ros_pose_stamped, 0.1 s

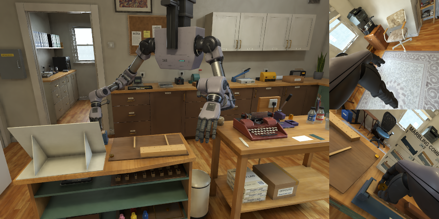R 379 -407 965, -1 0 -100, 75 66 0, 18, tips 14 29 124, 22 62 125, 5 63 125, -12 43 55, -28 40 51. L 488 351 1125, 0 0 -100, -100 0 0, 96, tips 15 12 123, 26 -105 124, 5 -106 125, -16 -106 122, -40 -102 103. Base. Camera 1244 581 1478, -83 -47 -30, -49 87 -1
right_pose: {position: {x: 0.3786, y: -0.4072, z: 0.9653}, orientation: {x: -0.411, y: -0.912, z: 0.000, w: 0.004}}
right_gripper: {position: 0.0185}
right_thumb: {thumb_x: 0.0140, thumb_y: 0.0288, thumb_z: 0.1239}
right_index: {index_x: 0.0217, index_y: 0.0615, index_z: 0.1250}
right_middle: {middle_x: 0.0050, middle_y: 0.0630, middle_z: 0.1251}
right_ring: {ring_x: -0.0118, ring_y: 0.0430, ring_z: 0.0554}
right_little: {little_x: -0.0278, little_y: 0.0403, little_z: 0.0510}
left_pose: {position: {x: 0.4877, y: 0.3506, z: 1.1254}, orientation: {x: -0.707, y: 0.707, z: -0.001, w: 0.000}}
left_gripper: {position: 0.0960}
left_thumb: {thumb_x: 0.0150, thumb_y: 0.0120, thumb_z: 0.1231}
left_index: {index_x: 0.0259, index_y: -0.1054, index_z: 0.1244}
left_middle: {middle_x: 0.0050, middle_y: -0.1062, middle_z: 0.1253}
left_ring: {ring_x: -0.0161, ring_y: -0.1064, ring_z: 0.1217}
left_little: {little_x: -0.0397, little_y: -0.1020, little_z: 0.1032}
base: {forward: 0.0000, left: 0.0000, turn_left: 0.000}

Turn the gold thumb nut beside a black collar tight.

right_pose: {position: {x: 0.3789, y: -0.4082, z: 0.9651}, orientation: {x: -0.462, y: -0.887, z: 0.003, w: 0.001}}
right_gripper: {position: 0.0038}
right_thumb: {thumb_x: 0.0218, thumb_y: 0.0597, thumb_z: 0.1110}
right_index: {index_x: 0.0207, index_y: 0.0469, index_z: 0.1192}
right_middle: {middle_x: 0.0050, middle_y: 0.0479, middle_z: 0.1178}
right_ring: {ring_x: -0.0117, ring_y: 0.0431, ring_z: 0.0553}
right_little: {little_x: -0.0276, little_y: 0.0405, little_z: 0.0511}
left_pose: {position: {x: 0.4881, y: 0.3503, z: 1.1255}, orientation: {x: -0.707, y: 0.707, z: -0.001, w: 0.000}}
left_thumb: {thumb_x: 0.0150, thumb_y: 0.0119, thumb_z: 0.1231}
base: {forward: -0.0002, left: 0.0001, turn_left: 0.000}
